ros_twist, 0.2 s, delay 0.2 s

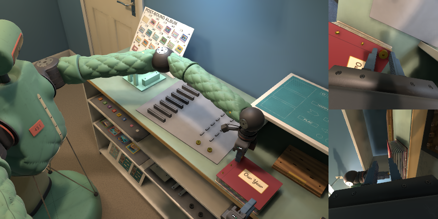R 1030 -173 880, 58 81 1, 9 -5 -99, 26. L 990 41 878, -1 1 -100, 37 93 0, 31. Base. Camera 822 -704 1758, -14 73 -67, 98 20 1

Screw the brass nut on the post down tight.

right_twist: {linear: {x: 0.000, y: 0.000, z: 0.000}, angular: {x: 0.00, y: 0.00, z: 0.00}}
right_gripper: {position: 0.026}
left_twist: {linear: {x: -0.001, y: 0.000, z: -0.005}, angular: {x: 0.02, y: -0.04, z: 1.92}}
left_gripper: {position: 0.031}
cmd_vel: {linear: {x: 0.000, y: 0.000}, angular: {z: 0.00}}
